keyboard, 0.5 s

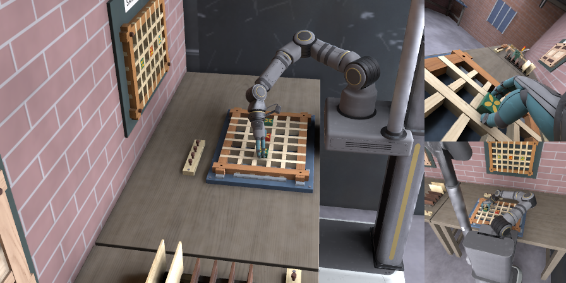R 162 1032 1537, 13 98 -15, -18 -12 -98, 40, tips 13 13 104, 18 65 106, 3 66 106. Base. Camera 1072, -1 54 84, 100 2 0

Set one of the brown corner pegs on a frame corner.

> a6 r36 w2 e1 x3 thumb 0 8 1 index -1 -6 0 middle 0 -6 0
